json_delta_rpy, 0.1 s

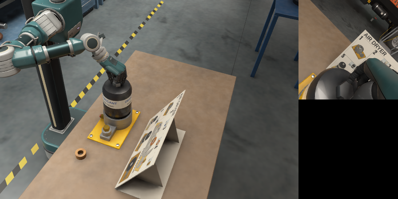R 472 -247 261, -1 0 -100, 99 17 -1, 17, tips 16 24 124, 15 69 125, 6 45 63, -10 43 56, -22 42 51. Base. Camera 877 -1124 1053, -20 71 -68, 94 32 6

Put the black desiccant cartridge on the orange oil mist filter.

{"arm": {"position": {"x": -0.3, "y": -0.2, "z": -2.1}, "grip": 0.02}}
